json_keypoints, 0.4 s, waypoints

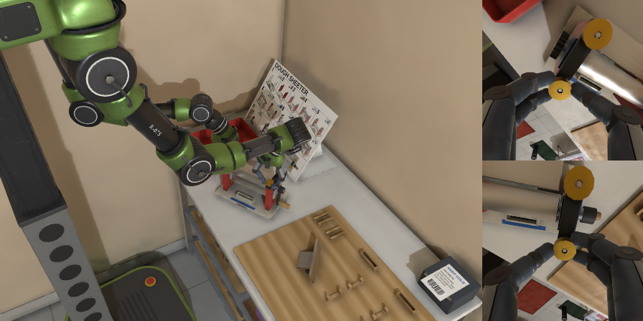R 543 -181 151, 0 0 -100, 65 -76 0, 18, tips 0 -17 145, 12 18 146, -12 17 146. L 473 -24 152, 0 0 -100, 77 -64 1, 18, tips 0 17 145, 12 -17 146, -12 -19 146. Base. Camera -94 -996 1223, 39 61 -69, 84 -55 0
{"right": {"points": [542.8, -181.0, 271.4, 530.6, -166.4, 151.5, 554.9, -195.0, 151.4], "thumb": [0.0, -17.4, 144.6], "index": [11.5, 17.6, 145.9], "middle": [-11.5, 16.9, 146.4]}, "left": {"points": [472.4, -23.3, 271.8, 487.3, -35.8, 151.9, 458.2, -11.8, 151.7], "thumb": [0.0, 17.0, 144.6], "index": [11.5, -17.1, 146.3], "middle": [-11.5, -18.7, 146.0]}, "base": [0.0, 0.0, 0.000]}

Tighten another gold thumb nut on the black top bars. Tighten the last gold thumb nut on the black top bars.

{"right": {"points": [544.2, -180.7, 271.3, 544.8, -170.2, 151.3, 544.1, -192.6, 151.4], "thumb": [0.0, -5.5, 140.7], "index": [11.5, 10.6, 143.9], "middle": [-11.5, 6.5, 143.1]}, "left": {"points": [471.8, -24.4, 272.1, 473.0, -34.6, 152.1, 469.9, -12.7, 152.2], "thumb": [0.0, 4.1, 139.6], "index": [11.5, -6.2, 142.3], "middle": [-11.5, -8.8, 143.1]}}
